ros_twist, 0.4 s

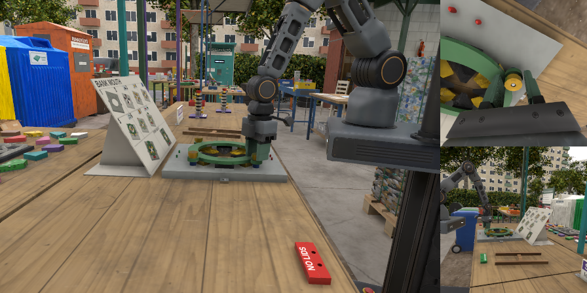R 371 205 65, 1 0 -100, -78 62 0, 38. Base. Camera 223 1007 302, 30 -92 -26, -95 -32 3

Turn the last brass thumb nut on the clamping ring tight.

twist: {linear: {x: -0.001, y: -0.002, z: 0.000}, angular: {x: -0.01, y: 0.00, z: 0.77}}
gripper: {position: 0.038}
cmd_vel: {linear: {x: 0.000, y: 0.000}, angular: {z: 0.000}}
